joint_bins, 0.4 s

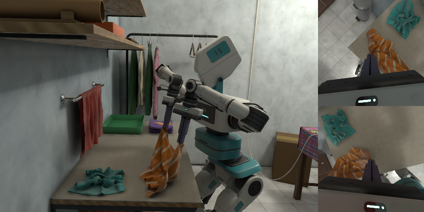R joints 136 22 -102 111 -59 81 135, 366 -42 957, 20 1 -98, -77 -62 -17, 2. L joints 114 52 -82 116 -73 101 98, 405 205 957, 19 -4 -98, 51 -85 13, 2. Torso joints 202. Base. Camera 949 1175 1349, -40 -90 -20, -92 40 3

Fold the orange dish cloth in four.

139 149 134 123 129 148 101 10 144 108 136 115 136 137 148 0 128 128 128 128
